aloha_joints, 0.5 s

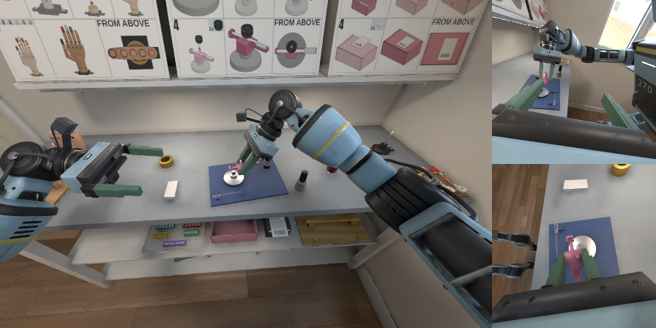R joints 105 12 -57 66 -89 90 -58, 598 1 854, -17 54 -82, 96 29 0, 29. L joints 63 47 -14 103 -50 74 -57, 492 204 954, 0 -99 -11, -100 -1 4, 110. Torso joints 304. Base. Head -1 43. Camera 228 -2 1210, 73 -2 -68, -3 -100 0
[1.106, 0.817, -0.238, 1.802, -0.879, 1.294, -0.993, 1.00, 1.836, 0.217, -0.995, 1.153, -1.551, 1.570, -1.018, 0.26, 0.304, 0.000, 0.000, 0.000, -0.026, 0.752]

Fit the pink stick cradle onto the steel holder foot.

[1.107, 0.816, -0.238, 1.800, -0.879, 1.296, -0.994, 1.00, 1.844, 0.130, -1.020, 1.026, -1.576, 1.531, -1.067, 0.16, 0.304, 0.000, 0.000, 0.000, -0.027, 0.749]
